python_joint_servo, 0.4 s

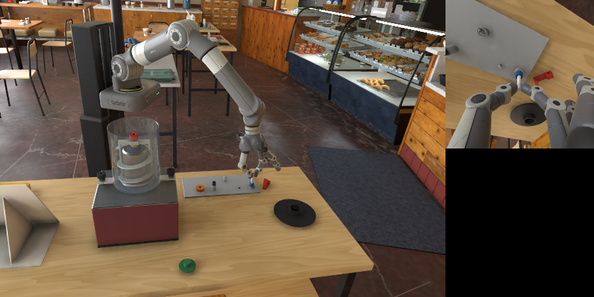R joints 22 55 5 77 -25 46 -65, 723 -239 83, 14 -12 -98, 72 69 2, 4, tips 0 -16 175, 30 108 169, 0 11 177, -30 109 169. Torso joints 773. Base. Camera 800 -1384 787, -16 87 -47, 97 21 6
arm.servo_j([0.377, 0.962, 0.093, 1.344, -0.434, 0.795, -1.134])
arm.gripper.move(0.004)
arm.move_thumb(0.000, -0.016, 0.175)
arm.move_index(0.030, 0.108, 0.169)
arm.move_middle(0.000, 0.011, 0.177)
arm.move_ring(-0.030, 0.109, 0.169)
torso.move(0.773)
base.move(0.000, 0.000, 0.000)

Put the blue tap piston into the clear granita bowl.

arm.servo_j([0.398, 0.885, 0.101, 1.396, -0.434, 0.822, -1.161])
arm.gripper.move(0.000)
arm.move_thumb(0.000, -0.010, 0.173)
arm.move_index(0.030, 0.095, 0.176)
arm.move_middle(0.000, 0.002, 0.173)
arm.move_ring(-0.030, 0.095, 0.176)
